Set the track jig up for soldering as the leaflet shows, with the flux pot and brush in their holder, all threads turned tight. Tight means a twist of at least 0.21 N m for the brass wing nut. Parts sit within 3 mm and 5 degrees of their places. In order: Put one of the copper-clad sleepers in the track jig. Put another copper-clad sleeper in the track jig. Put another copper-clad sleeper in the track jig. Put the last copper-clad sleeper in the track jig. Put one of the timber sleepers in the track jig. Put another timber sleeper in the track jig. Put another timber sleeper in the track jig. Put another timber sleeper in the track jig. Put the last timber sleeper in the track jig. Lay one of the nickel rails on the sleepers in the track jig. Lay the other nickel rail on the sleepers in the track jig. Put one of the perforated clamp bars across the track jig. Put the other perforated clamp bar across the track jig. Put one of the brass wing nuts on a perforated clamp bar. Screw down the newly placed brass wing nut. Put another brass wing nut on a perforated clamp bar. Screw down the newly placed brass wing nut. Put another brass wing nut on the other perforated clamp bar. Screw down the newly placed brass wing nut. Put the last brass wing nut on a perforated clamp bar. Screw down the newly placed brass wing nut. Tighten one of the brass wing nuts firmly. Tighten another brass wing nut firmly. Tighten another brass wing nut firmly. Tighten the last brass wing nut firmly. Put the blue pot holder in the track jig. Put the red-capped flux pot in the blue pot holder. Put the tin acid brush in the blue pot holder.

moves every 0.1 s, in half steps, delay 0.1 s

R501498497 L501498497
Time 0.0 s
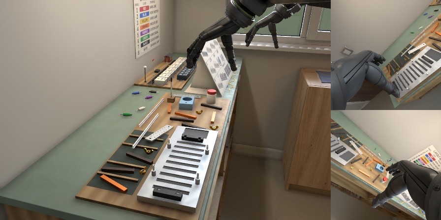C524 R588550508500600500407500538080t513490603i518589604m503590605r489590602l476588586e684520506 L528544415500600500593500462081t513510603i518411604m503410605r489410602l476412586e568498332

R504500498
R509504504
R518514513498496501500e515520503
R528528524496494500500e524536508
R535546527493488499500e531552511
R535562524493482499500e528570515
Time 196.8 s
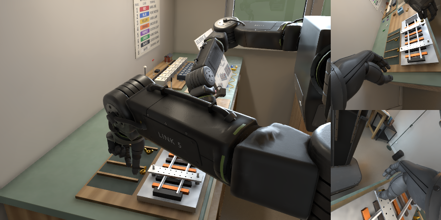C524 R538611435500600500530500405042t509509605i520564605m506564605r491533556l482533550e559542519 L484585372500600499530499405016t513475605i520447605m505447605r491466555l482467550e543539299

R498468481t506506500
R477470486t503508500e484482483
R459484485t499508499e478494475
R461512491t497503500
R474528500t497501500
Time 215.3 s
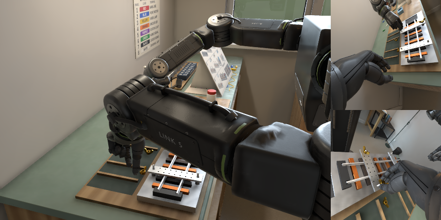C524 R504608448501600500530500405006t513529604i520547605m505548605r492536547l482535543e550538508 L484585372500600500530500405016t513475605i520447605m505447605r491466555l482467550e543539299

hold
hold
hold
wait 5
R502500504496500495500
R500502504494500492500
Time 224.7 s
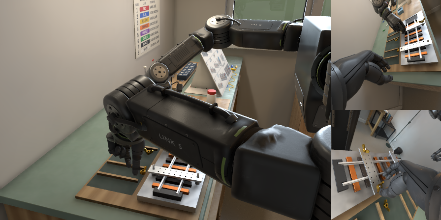C524 R505611445500600500531500405034t509517604i520564605m505564605r492534555l482533550e550539508 L484585372500600500530500405016t513475605i520447605m505447605r491466555l482467550e543539299

R527496462t506498501
R513482468t506501500
R498468481t505505500
R477470486t503507499e486486478
R459484485t500508499
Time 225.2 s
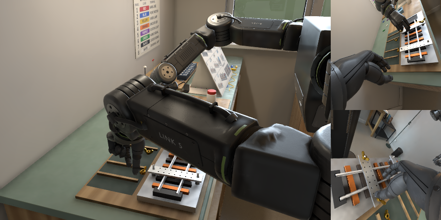C524 R509609441500600501531501405043t516508605i520564605m505564605r492534555l482533550e550537508 L484585372500600500530500405016t513475605i520447605m505447605r491466555l482467550e543539299

R460510489t498504500
R474528500t497501500
R486526519
R494516537t498499500
R510504544
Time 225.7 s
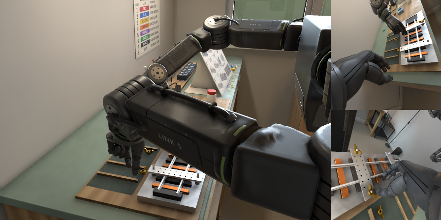C524 R502610440501600500531500405036t514515604i520564605m505564605r492534555l482533550e547539503 L484585372500600500530500405016t513475605i520447605m505447605r491466555l482467550e543539299

R525502542
R539502525t500494501e521490533
R547500504t503493501e515488524
R541500478t505495501e505488507
R527496462t506498500e493492488
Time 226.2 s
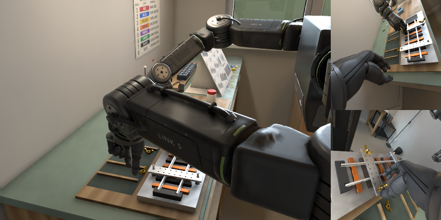C524 R506611446500600501531501405038t508514604i520564605m505564605r492534555l482533550e551538509 L484585372500600500530499405016t513475605i520447605m505447605r491466555l482467550e543539299

R513482468t506502500
R498468481t505505500
R477468486t503508500
R459480485t500509500
R462492488t498504500
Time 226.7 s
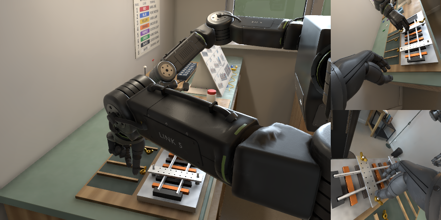C524 R509608441500600501531501405042t516510605i520564605m505564605r492534555l482533550e549536507 L484585372500600500530500405016t513475605i520447605m505447605r491466555l482467550e543539299

Rt497501500
R493498499
hold
hold
hold
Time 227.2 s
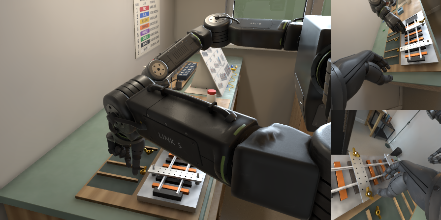C524 R503607439500600500531500405036t513515605i520564605m505564605r492534555l482533550e547537503 L484585372500600500530499405016t513475605i520447605m505447605r491466555l482467550e543539299

R503516501
R502530504
R498530516e499520498
R493518529e501512502
R499506538e507500512
